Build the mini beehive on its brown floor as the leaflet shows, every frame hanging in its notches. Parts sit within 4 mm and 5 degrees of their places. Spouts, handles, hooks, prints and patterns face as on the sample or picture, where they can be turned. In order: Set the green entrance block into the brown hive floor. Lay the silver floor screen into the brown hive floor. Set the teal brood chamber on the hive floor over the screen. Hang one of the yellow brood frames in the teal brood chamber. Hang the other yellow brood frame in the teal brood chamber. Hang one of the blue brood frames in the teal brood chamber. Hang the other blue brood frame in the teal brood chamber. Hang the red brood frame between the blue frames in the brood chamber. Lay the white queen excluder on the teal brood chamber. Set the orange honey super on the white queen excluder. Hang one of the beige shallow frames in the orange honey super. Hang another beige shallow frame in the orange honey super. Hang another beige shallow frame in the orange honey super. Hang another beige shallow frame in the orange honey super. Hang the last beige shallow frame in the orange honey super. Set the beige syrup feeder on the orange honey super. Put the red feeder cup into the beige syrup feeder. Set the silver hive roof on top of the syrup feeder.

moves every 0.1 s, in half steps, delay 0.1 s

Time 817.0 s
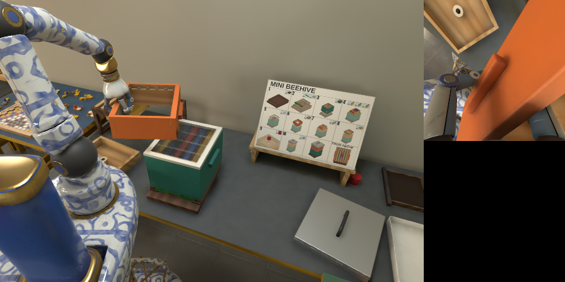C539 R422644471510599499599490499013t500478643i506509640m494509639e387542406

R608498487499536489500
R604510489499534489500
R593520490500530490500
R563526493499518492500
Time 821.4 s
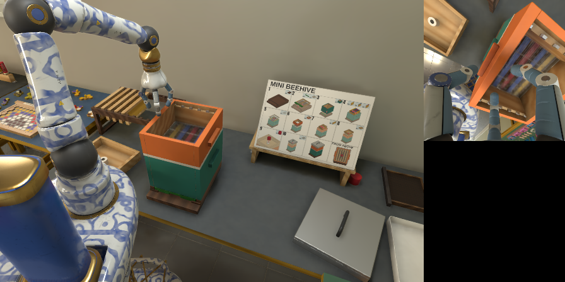C539 R453633468501600499594498465064t500460647i535520647m465520647e400541412

R500500500
hold
R500496500
R500490500
R500484500
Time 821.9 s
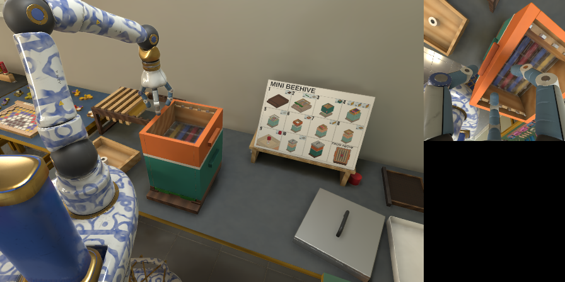C539 R453632468501600499594498465064t500460647i535520647m465520647e400541412

R500482500
R500484500
hold
hold
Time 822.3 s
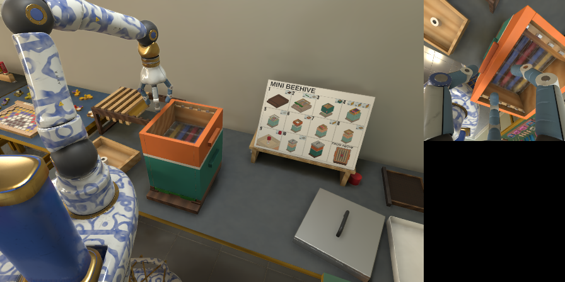C539 R452629468501600499594498465064t500460647i535520647m465520647e401540410

hold
B502502500
B509509500
B518519499
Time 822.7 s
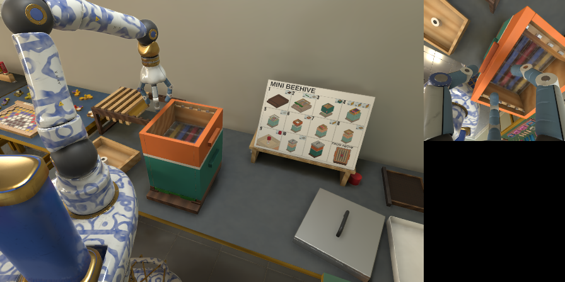C539 R452629468501600499594499465064t500460647i535520647m465520647e400540411

B528529499
B534536499
B538540499
B539541499
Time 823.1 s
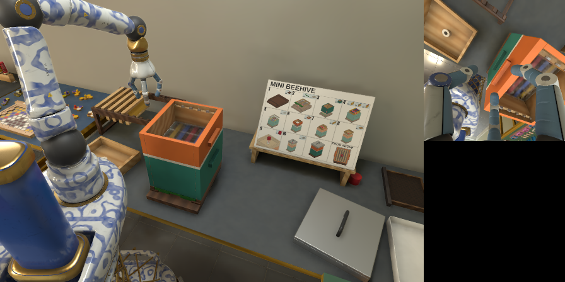C539 R437629482501600499594499465064t500460647i535520647m465520647e385540425

B536538499
B530531499
B522523499
B512513500
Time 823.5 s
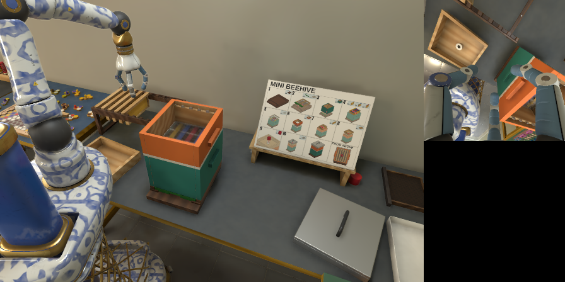C539 R424629495501600499593498465064t500460647i535520647m465520647e373540436

hold
hold
hold
hold
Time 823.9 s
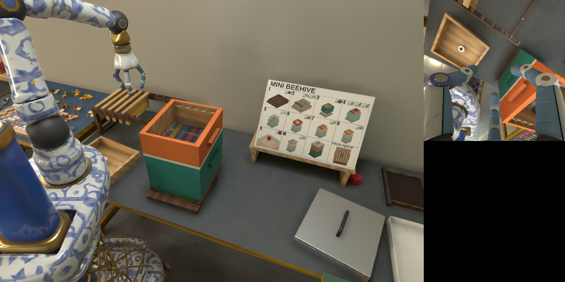C539 R422629496501600499594499465064t500460647i535520647m465520647e370540439

hold
hold
R497508513t500503500i498498500m503498500
R494518531t500509500i493496500m508496500
